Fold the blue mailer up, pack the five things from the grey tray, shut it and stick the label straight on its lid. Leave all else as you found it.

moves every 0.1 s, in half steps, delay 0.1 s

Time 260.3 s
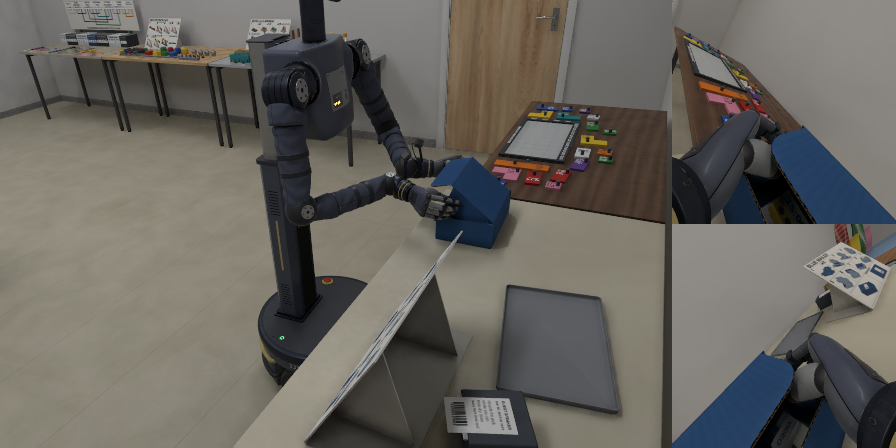C529 R574670580596521479482483403008t517534625i523558628m504556626r488552621l472553609e464667577 L601671631573521435432517429009t516464624i522439627m504442625r487446620l473446608e538659722

Rt499496500i497511496r500508500l500509500 Lt499506501i499495499m500493501r500490501l500491500
Ri499502499r500507501l500506500 L500500500i499502499m500498501r500494501l500495500
R496498501i500497501 L497498503t500501500
R471494506i500496501 L480494519i500503500
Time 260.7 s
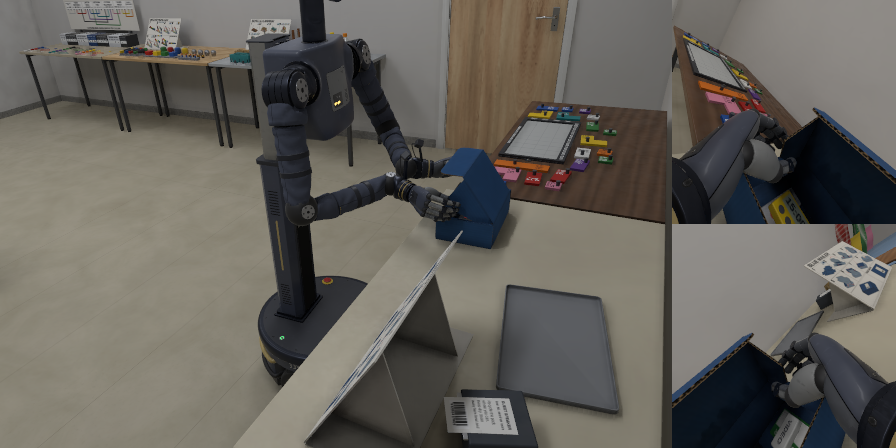C529 R575671581596521479483483403024t515528625i521569625m504565626r488563621l472566610e464667577 L601671631573521435431517429023t515471625i521432625m504434625r487435621l473433609e538659722

R447488511r500502500 L460488536
R433484513 L449484545e482488545
R436486512498498501500t500497500i500503500m500504500r500504500l500504500 L453484544502500499500e488484547
R459492498485486508500t500488500i500512500m500512500r500510500l500512500 L478482533517510493500
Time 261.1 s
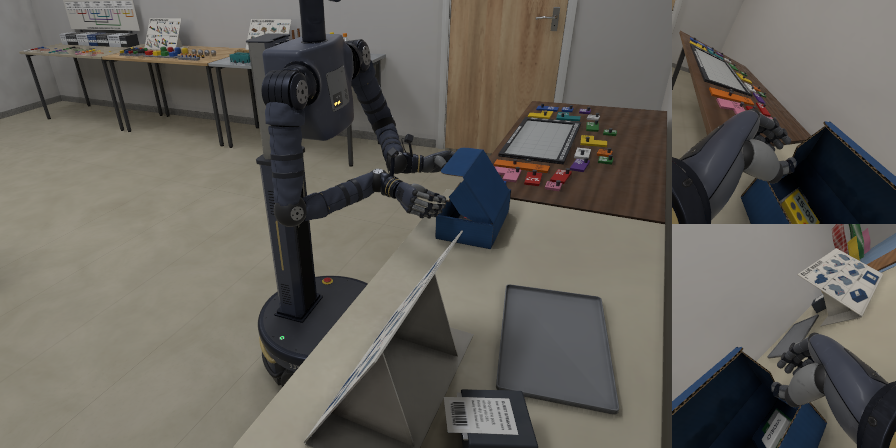C529 R562668583596522480484483403024t515528625i521566626m504566626r488567622l472568610e454667575 L591668640573522435431517429022t515471624i521435625m504434625r487435621l472432609e534657731

R481496480469474512500t500480500i500519500m500518500r500514500l499520500 L504478522534520485500
R490496472463466512500t500475500i500524500m500522500r500520501l500520498e471460402 L516476517541522481500
R490496472462464514500t500479500i500520500m500519500r500522500l501516496 L516474517542524479500
R490496472462464516500m500514499r500517499l501510496 L514474517541524481500
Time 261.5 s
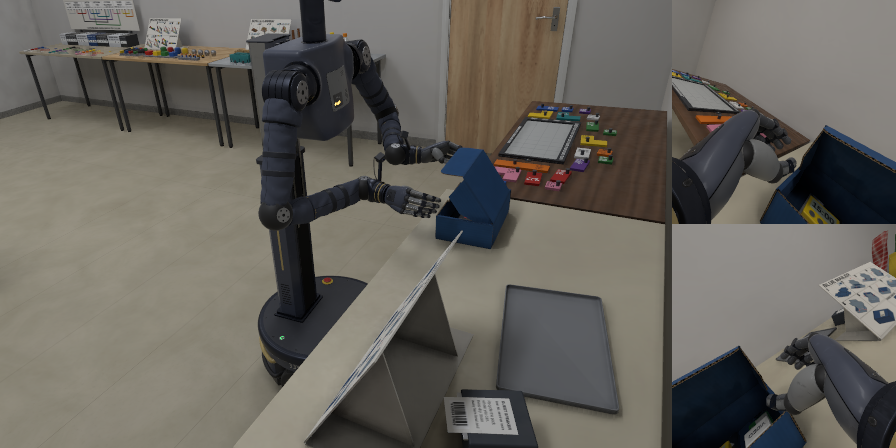C529 R558667579596527494505461408068t515505625i521589626m504587626r488585623l472590609e448662562 L592664644566531432426540446022t515471624i521435625m504434625r487435621l472432609e539650740

R490496476462464514500 L513474519541524481500t500505500i500496500m500496500r500495500l500495500
R490496476464466514500 L515474519539524480500t500513500i500487500m500488500r500489500l500488500
R491496474464466514500 L516474517539524480500t500519500i499481500m500482500r500482501l500482500e531428543
R492494472462464514500 L514474515541524481500r500485500
